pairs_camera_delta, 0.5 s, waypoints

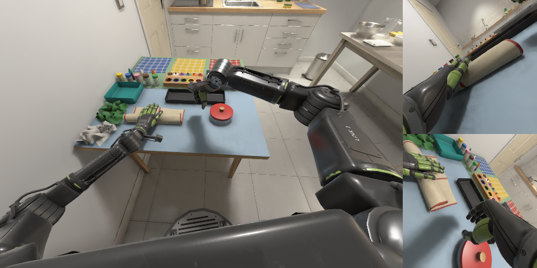R -3 -144 642, 0 61 79, -53 -67 52, 28, tips 15 25 125, 21 69 125, 4 69 125, -13 68 122, -27 71 109. L -240 -50 718, 8 11 99, -1 99 -10, 29, tips 56 -104 74, 26 -143 97, 5 -153 102, -18 -145 98, -40 -123 86. Base. Camera 518, 0 -61 -79

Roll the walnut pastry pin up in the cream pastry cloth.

R: position x=+0 y=+0 z=+0 grip=-1 thumb thumb_x=+0 thumb_y=+0 thumb_z=+0 index index_x=+0 index_y=+1 index_z=+0 middle middle_x=+0 middle_y=+0 middle_z=+0 ring ring_x=+0 ring_y=+0 ring_z=+0 little little_x=+0 little_y=+0 little_z=+0 | L: position x=+0 y=+2 z=+4 rotation rx=-0.4 ry=-0.4 rz=+0.2 grip=+2 thumb thumb_x=-1 thumb_y=+2 thumb_z=+3 index index_x=+0 index_y=+0 index_z=+1 middle middle_x=+0 middle_y=+0 middle_z=+0 ring ring_x=+0 ring_y=+1 ring_z=+0 little little_x=+0 little_y=+0 little_z=+0 | base forward=+0 left=+0 turn_left=+0.0
